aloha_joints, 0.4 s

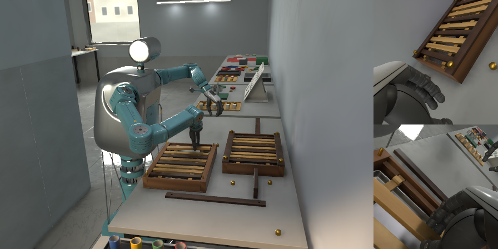R joints 67 55 -61 119 94 -69 -37, 409 -155 70, 1 -2 -100, -5 100 -2, 17, tips 15 31 124, 23 63 125, 6 63 125. L joints 104 61 -92 135 60 -69 61, 458 179 137, 0 0 -100, -94 34 0, 25, tips 15 -26 124, 23 -67 125, 6 -67 125. Torso joints 230. Base. Camera 699 -1574 686, -21 92 -33, 98 21 -4
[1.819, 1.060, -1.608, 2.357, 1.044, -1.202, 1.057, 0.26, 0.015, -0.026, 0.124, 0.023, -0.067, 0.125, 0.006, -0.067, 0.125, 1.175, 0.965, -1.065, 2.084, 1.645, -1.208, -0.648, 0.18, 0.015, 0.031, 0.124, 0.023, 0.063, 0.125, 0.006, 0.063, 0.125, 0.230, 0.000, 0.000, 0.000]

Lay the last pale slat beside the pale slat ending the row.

[1.819, 1.060, -1.609, 2.356, 1.044, -1.202, 1.056, 0.27, 0.015, -0.026, 0.124, 0.023, -0.067, 0.125, 0.006, -0.067, 0.125, 1.154, 0.974, -1.071, 2.098, 1.624, -1.187, -0.650, 0.03, 0.015, 0.044, 0.121, 0.023, 0.056, 0.123, 0.006, 0.056, 0.122, 0.230, 0.000, 0.000, 0.000]
